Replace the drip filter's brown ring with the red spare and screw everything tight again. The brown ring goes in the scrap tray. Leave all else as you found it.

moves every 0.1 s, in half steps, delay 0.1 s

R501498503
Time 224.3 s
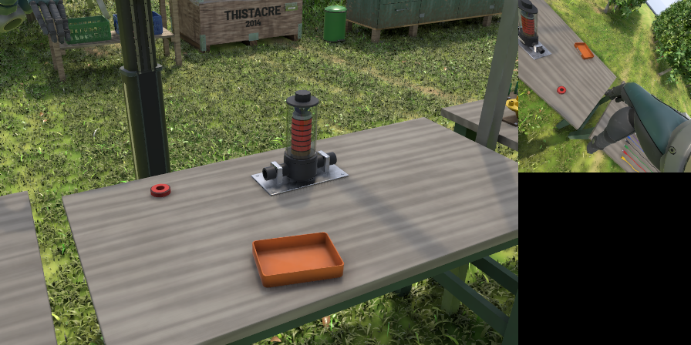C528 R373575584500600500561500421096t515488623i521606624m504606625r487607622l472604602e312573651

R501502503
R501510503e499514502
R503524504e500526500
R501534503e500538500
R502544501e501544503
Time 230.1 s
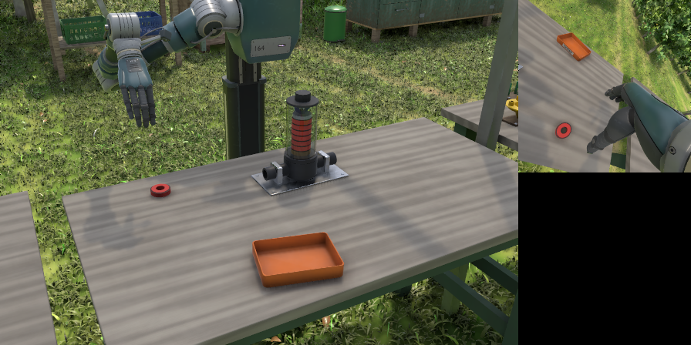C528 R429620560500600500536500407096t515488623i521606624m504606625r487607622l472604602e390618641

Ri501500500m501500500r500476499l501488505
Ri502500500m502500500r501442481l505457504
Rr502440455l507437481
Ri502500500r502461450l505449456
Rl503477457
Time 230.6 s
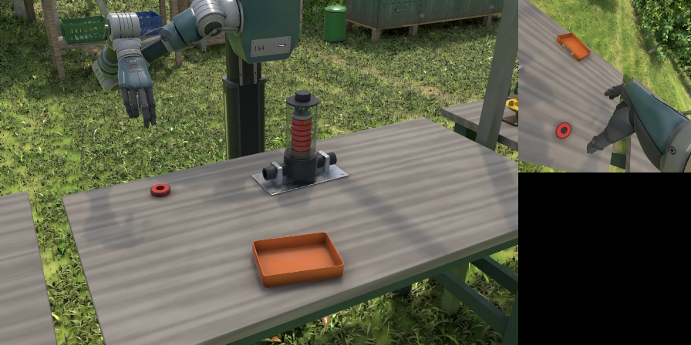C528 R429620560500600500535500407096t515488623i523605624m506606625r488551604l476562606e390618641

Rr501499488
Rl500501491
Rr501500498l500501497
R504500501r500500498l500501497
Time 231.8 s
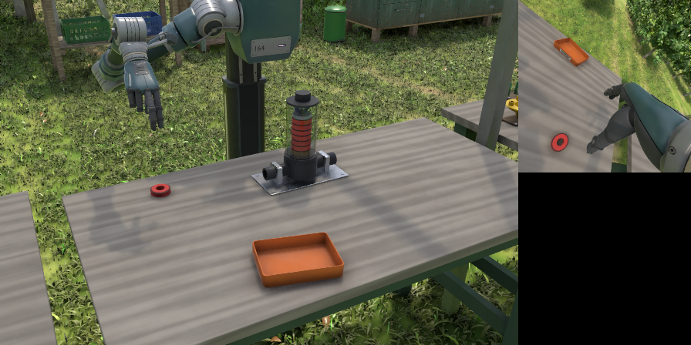C528 R435621554501600495536495407096t515488623i524605624m506606625r490540566l478540559e390618638

R542500467487498496500e508506477
R548498466487498496500e508502475
R552498466487500494500e508504475
R559498465485500491500e511506473
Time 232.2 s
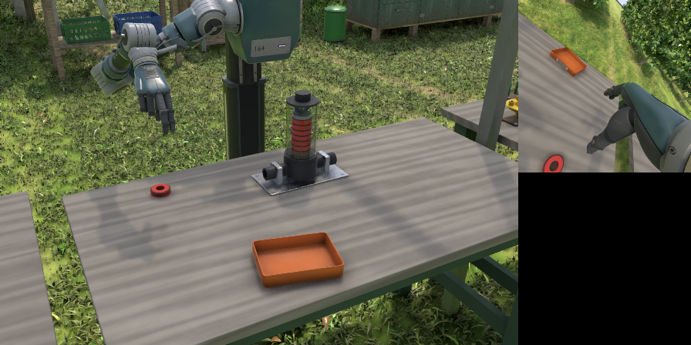C528 R443622546504599487537486408096t515488623i524605624m506606625r490540566l478540559e392618632

R563496464484500487500
R569490463483500483500
R575486466484502477500
R581480467485504471500
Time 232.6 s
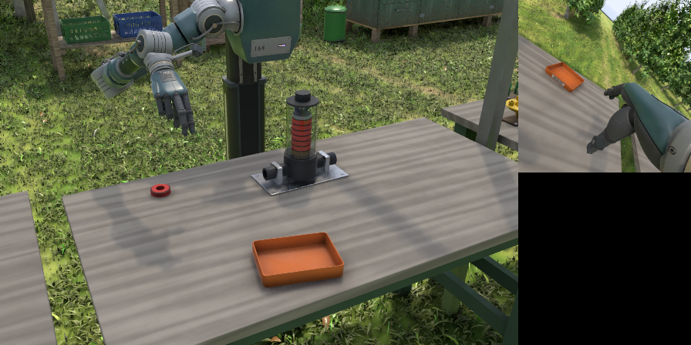C528 R457621537513596476535473410096t515488623i524605624m506606625r490540566l478540559e394618626

R588474470486504465500e524516464
R598466472487504457500e527512462
R605456479490502452500e529512458
R612448486492500448500e534512455
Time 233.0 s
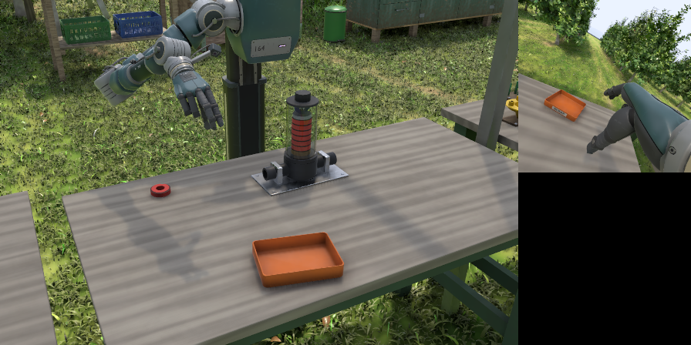C528 R476615530535587466524457413096t515488623i524605624m506606625r490540566l478540559e399620617

R617442493493496446500e537508451
R621434504493490444500e537502449
R623426517495482446500e535496447
R621420528494476450500e536486445
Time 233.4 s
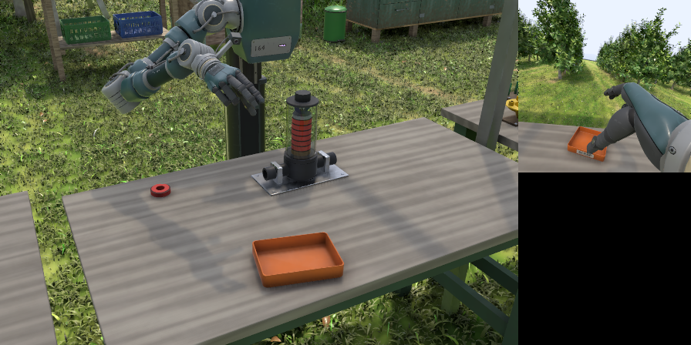C528 R502602528566566464508446416096t515488623i524605624m506606625r490540566l478540559e407622606

R617416540491472454500e536480445
R611412551489468460500e533474447
R601410562481464466500e533466449
R593410572476462474500e531456450
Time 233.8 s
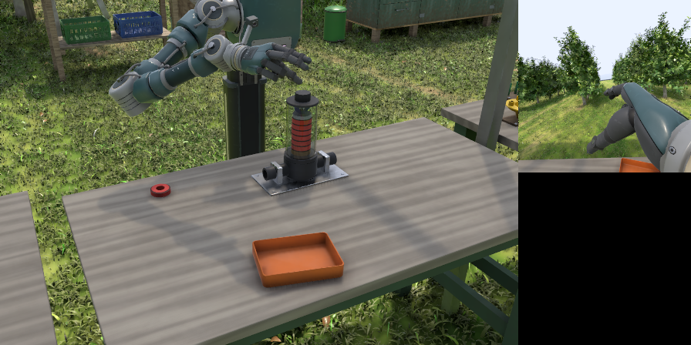C528 R528584535589539476505439421096t515488623i524605624m506606625r490540566l478540559e415618594

R584416581471460481500e528450452
R574422590465460488500e530446454
R567432594464458494500e527442458
R560446601464458498500e527434462
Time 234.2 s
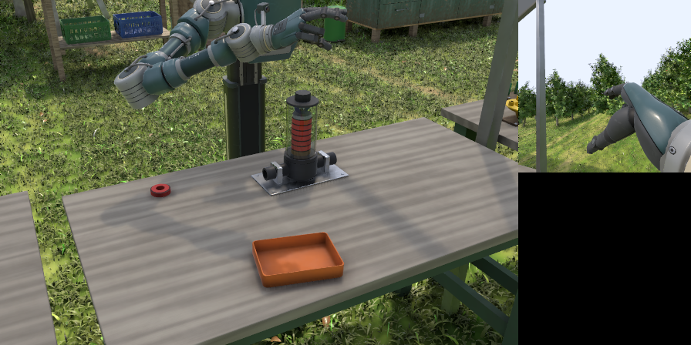C528 R546566553597523497516423438096t515488623i524605624m506606625r490540566l478540559e422608583

R550462602463458502500e524430467
R542478602464458508500
R534492597465458514500
R528506590466460519500
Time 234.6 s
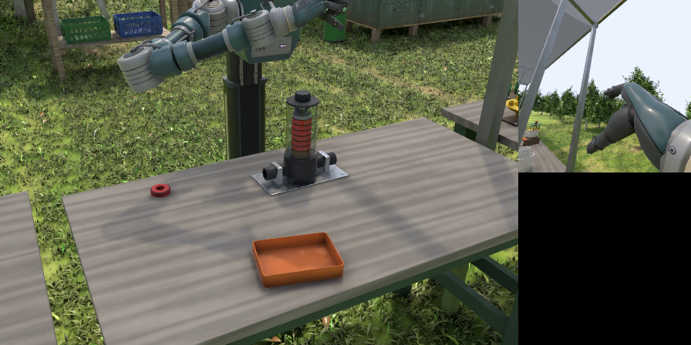C528 R557558574594527521533411468096t515488623i524605624m506606625r490540566l478540559e428594575

R517520580466464523500
R508530570467468527500e509432493
R502538559469472529500e509436497
R496546546470476534500e506436501
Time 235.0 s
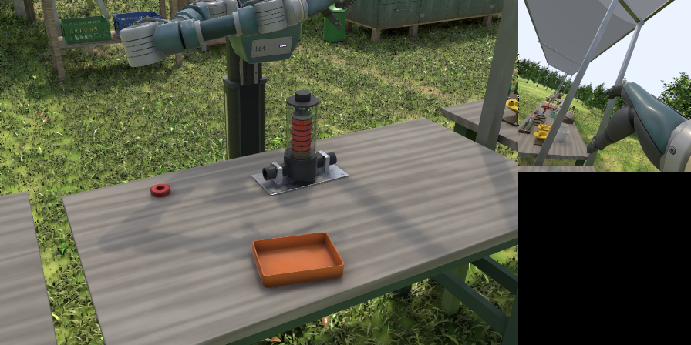C528 R561562592580548536551414501096t515488623i524605624m506606625r490540566l478540559e431577573

R488548535472478536500
R482548521474482536500
R478546511474486536500
R473546504474490536500
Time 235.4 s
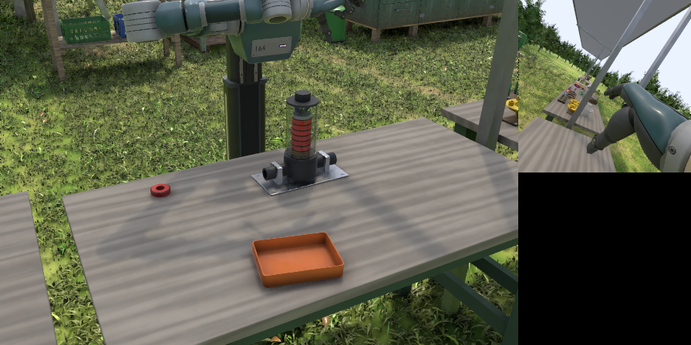C528 R557574599559573535568432527096t515488623i524605624m506606625r490540566l478540559e433564573

R468542495476494536500
R465536488478496535500
R464532484480498533500
R465528480481502529500
